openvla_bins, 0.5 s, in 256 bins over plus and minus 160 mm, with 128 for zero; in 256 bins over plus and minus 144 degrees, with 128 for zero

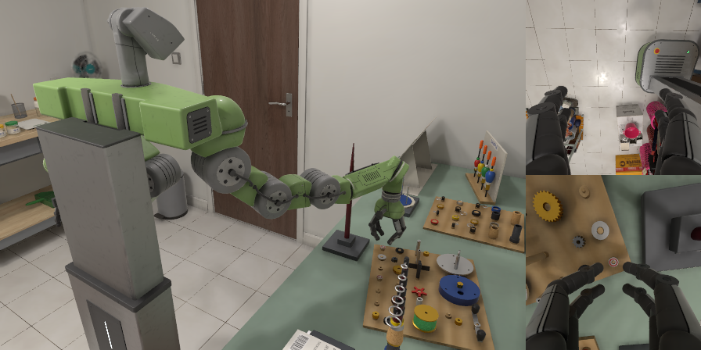R 428 214 1349, 3 91 41, -78 -24 58, 27, tips 18 -21 146, 18 22 147, -18 21 147, -18 -21 146. L -668 185 1378, 3 91 41, 83 21 -52, 126, tips 18 74 147, 18 -74 147, -18 -74 147, -18 74 147. Base. Camera 820, -3 -91 -41

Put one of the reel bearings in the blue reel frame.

129 144 138 128 128 128 55 128 128 128 128 128 128 128 128 128 128 128 128 128 128 128 128 128 128 255 128 128 128 128 128 128 128 128 128 128 128 128 128 128 128
